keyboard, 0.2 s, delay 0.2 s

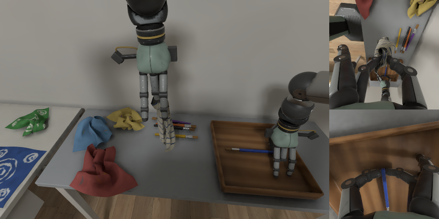R 421 536 357, 12 99 -4, -14 -2 -99, 7, tips 0 -15 129, 23 78 144, 0 10 130, -23 89 140. L -16 260 358, 8 100 0, 9 0 100, 0, tips 0 13 146, 23 -86 142, 0 -4 148, -23 -77 145. Base. Camera 551, 0 65 76, 100 0 0

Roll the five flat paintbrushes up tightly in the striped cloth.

R> z24 thumb 0 -5 0 index 0 9 -6 middle 0 6 0 ring 0 5 -4
